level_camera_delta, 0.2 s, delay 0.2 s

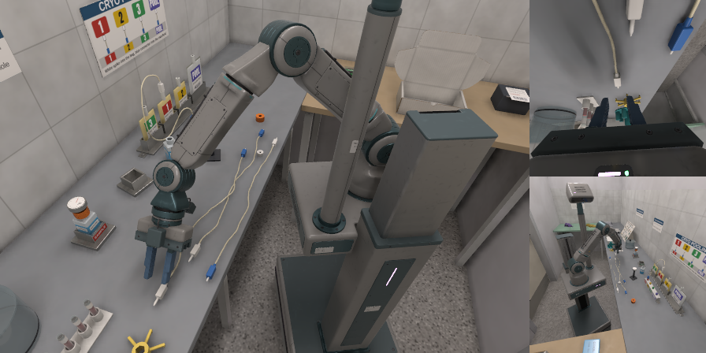R -218 644 360, -17 77 -61, 96 -1 -29, 32. Base. Camera 711, 2 69 73, 100 -3 0

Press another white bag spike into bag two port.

R499522497499502501500 B500500500
